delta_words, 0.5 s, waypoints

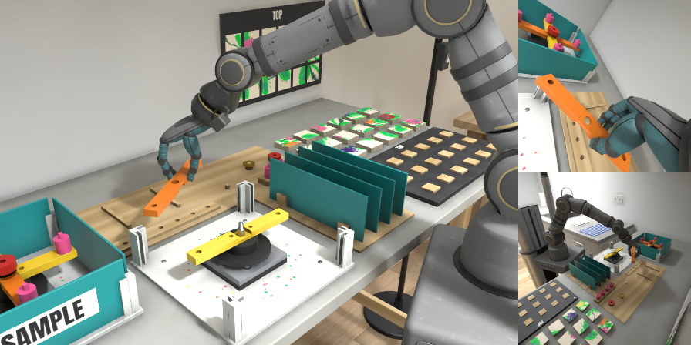R -138 376 777, -1 100 -2, -97 0 24, 19, tips 13 24 104, 20 55 105, 6 55 105. Base. Camera 478, 0 43 90, 100 0 0

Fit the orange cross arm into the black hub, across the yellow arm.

R right 75 up 13 near 85 tipnear 2 ccw 49 close 15t502516495i499493498m500491497 B500500500
